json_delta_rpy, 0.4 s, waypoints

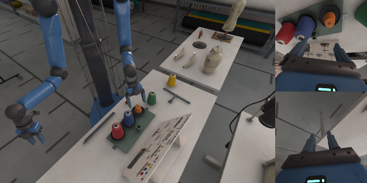R 434 -551 134, 19 -8 -98, 39 92 0, 40. L 539 30 173, 38 -5 -92, 11 99 0, 90. Base. Camera 1010 -264 884, -57 36 -74, 55 84 -1

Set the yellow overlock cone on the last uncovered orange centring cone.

{"right": {"position": {"x": 0.1, "y": 0.1, "z": 0.0}}, "left": {"position": {"x": -41.0, "y": 147.7, "z": -6.5}, "rotation": {"roll": 0.3, "pitch": 0.5, "yaw": 7.6}}, "base": {"forward": 0.0, "left": -0.1, "turn_left": 0.0}}
